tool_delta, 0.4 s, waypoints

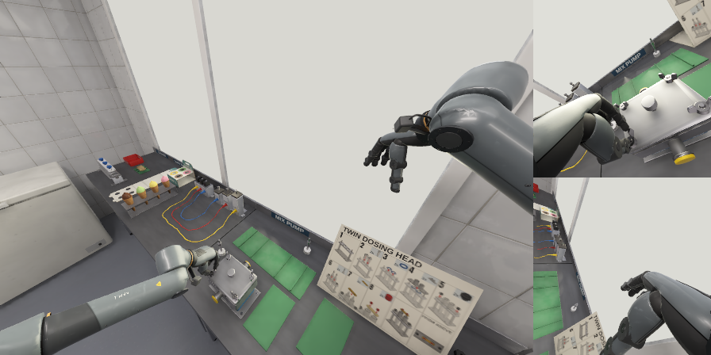R 292 236 382, 0 100 0, 4 0 100, 96, tips 17 -13 122, 29 106 123, 6 107 125, -18 107 121. L -222 685 390, -2 100 0, -47 -1 -88, 2, tips 15 -34 122, 25 -62 124, 6 -44 75, -13 -40 67. Base. Camera 836, 0 55 84, 100 0 0

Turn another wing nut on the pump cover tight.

R502506502501500500500 L495500515500501558498t502495499i499509497m500500497r500500497 B500500500
